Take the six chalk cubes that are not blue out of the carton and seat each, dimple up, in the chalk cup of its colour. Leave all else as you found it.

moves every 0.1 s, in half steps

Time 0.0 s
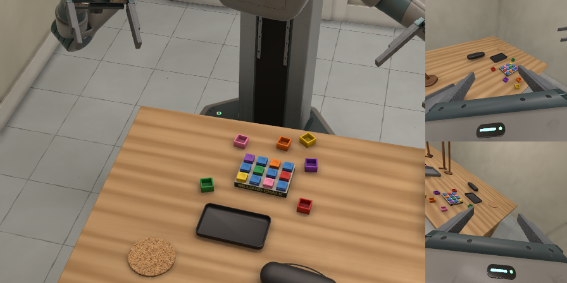C544 R440742579524530408408476468128e399796673 L598742542424543451439478576128e673783615

R499498502 L499498502
Re486488515
Re461468539
Re443446561
Re437434569
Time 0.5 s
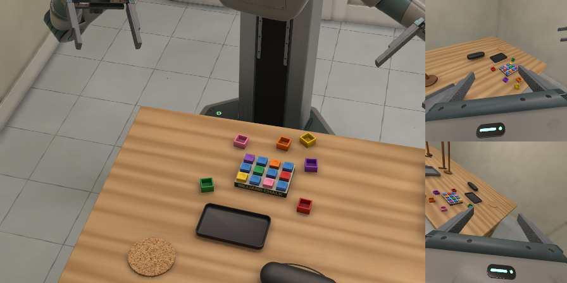C544 R440742578524530408408476469128e393791678 L598742542424543452439478576128e673783615

Re439428568
Re444424565
Re449422561
Re454420557
Re460420554
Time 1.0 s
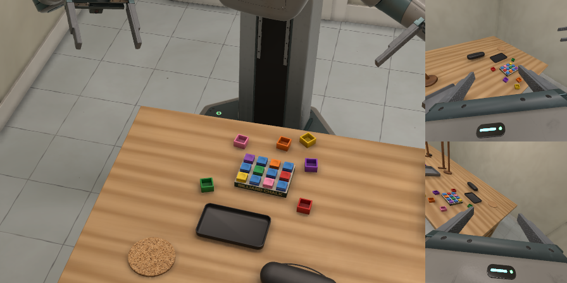C544 R440742578524530408408476469128e381775691 L598742542424543452439478576128e673783616

R501498504e464420548
Re469422543
Re473424537
Re479428533
Re482430530
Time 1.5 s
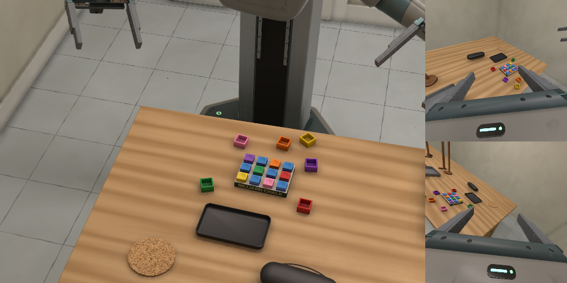C544 R440742579524530408408476469128e375758699 L598742542424543452439478576128e673783615

Re485434527
Re488436522
Re491438519
Re492444517
Re492448517
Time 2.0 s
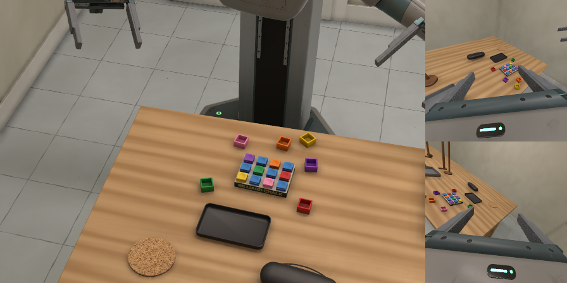C544 R440742579524530408408476468128e372745704 L598742542424543452439478576128e673783616

R499500502e496450514
Re497466509
hold
hold
L501496502
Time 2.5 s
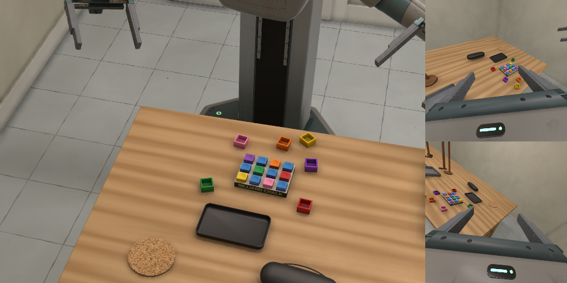C544 R440742579524530408408476468128e372738706 L598742542424543452439478576128e673783615

hold
hold
R519508494504500499460
R539520484510498499460
R568536467515498500460
R585548456516498499500e515514375
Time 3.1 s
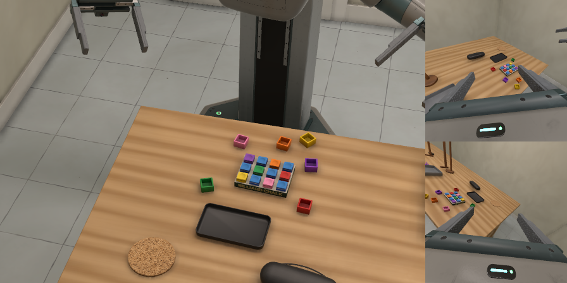C544 R445745576525534409408478467128e372739699 L598742542424543451439478576128e673783615

R600556450518498499500
R604558450518498499500
R606560450521496500460
R606560450521496500460e548518359
R606560450518496499460e560518363
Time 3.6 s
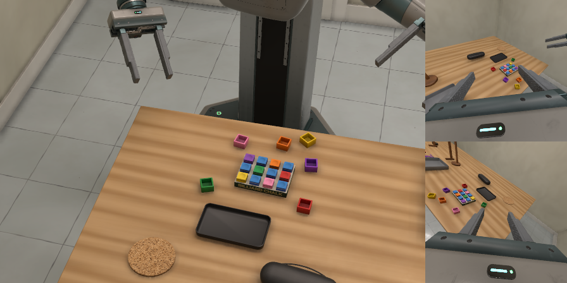C544 R467757565527546416409484462053e380744668 L598742541424543452439478576128e673783615

R606558450518498499480e562516371
R604558450518498499500e570520377
R604558450518498499500e577514381
R604558450518498499500
R604560450518496499500
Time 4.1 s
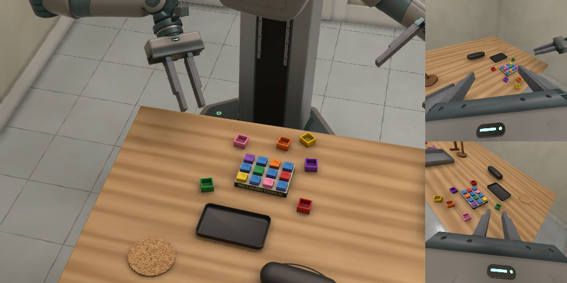C544 R489770554529557423410490458033e395747642 L598742541424543452439478576128e673783615

R604558450518496499500
R604560450520496498500
R604558450518498499500e596516415
R603556453518498499500e598508421
R584546460516498499500e582506438
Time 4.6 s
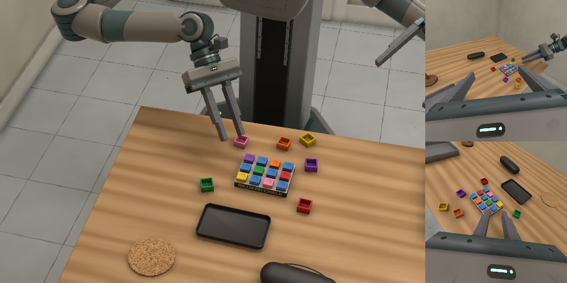C544 R510782544531567432411496455033e415751623 L598742541424543452439478576128e673783615

R560534472515498500500
R533526486
R513520496
R502514501
R499508502
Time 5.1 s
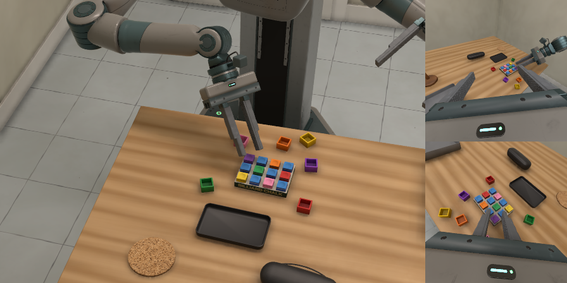C544 R520790539531572438411500454033e423753618 L598742542424543452439478576128e673783615

hold
hold
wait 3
R499496502
R497494505
hold
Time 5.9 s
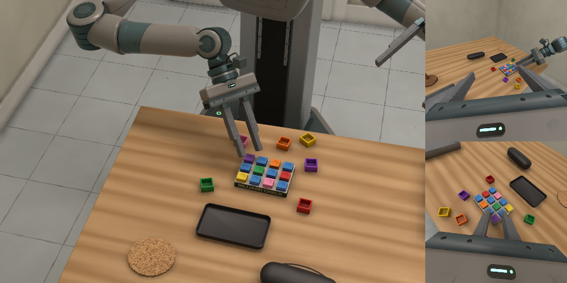C544 R520790539531572438411500454033e423753618 L598742541424543452439478576128e673783615

hold
hold
R501506502
R501514502
R501518502
R498516501
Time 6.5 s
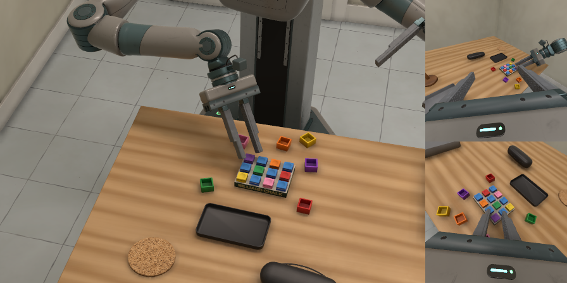C544 R520793539532572438411500454033e423755618 L598742541424543452439478576128e673783615

R499510502
hold
hold
hold
R499498502500500500493
hold
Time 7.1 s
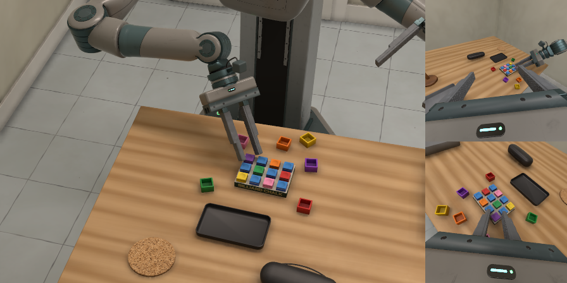C544 R520794539531572438411500454032e423756618 L598742542424543452439478576128e673783615

hold
hold
R499492502
R499480502
R501464502
R501448502
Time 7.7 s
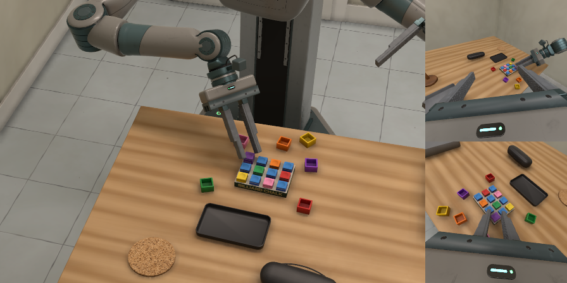C544 R520792539531572438411500454030e423754618 L598742541424543452439478576128e673783615

R511446501500496500500
R527452500500494500500
R553464497500490500500e532474476
R580474495500486500500e554478465
R598484494500484500500e568484461
